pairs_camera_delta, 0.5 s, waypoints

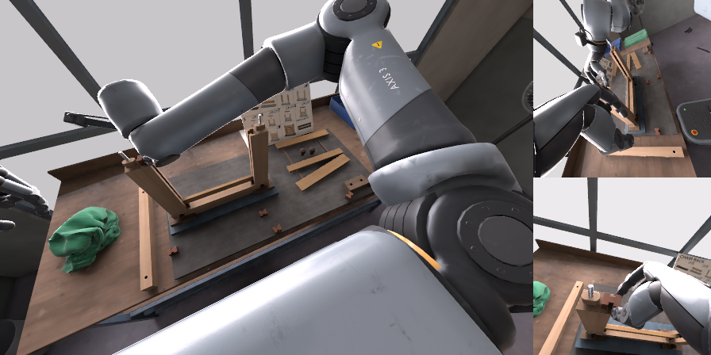R -310 -59 482, -32 67 67, -16 -73 66, 7, tips 18 29 123, 25 61 125, 6 45 64, -14 43 56. L -439 67 319, 4 67 74, -67 57 -47, 18, tips 17 -22 123, 26 -70 125, 6 -44 75, -13 -41 67. Base. Head -24 55. Camera 742, 0 -57 -82

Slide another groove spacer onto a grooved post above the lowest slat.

R: position x=+2 y=+9 z=+13 rotation rx=+0.0 ry=-2.0 rz=+1.3 grip=-7 thumb thumb_x=+5 thumb_y=+20 thumb_z=-6 index index_x=-2 index_y=-18 index_z=-8 middle middle_x=+0 middle_y=+0 middle_z=+0 ring ring_x=+0 ring_y=+0 ring_z=+0 | L: position x=+0 y=+0 z=+0 grip=+1 thumb thumb_x=+0 thumb_y=+0 thumb_z=+0 index index_x=-1 index_y=+1 index_z=+0 middle middle_x=+0 middle_y=+0 middle_z=+0 ring ring_x=+0 ring_y=+0 ring_z=-1 | base forward=+0 left=+0 turn_left=+0.0
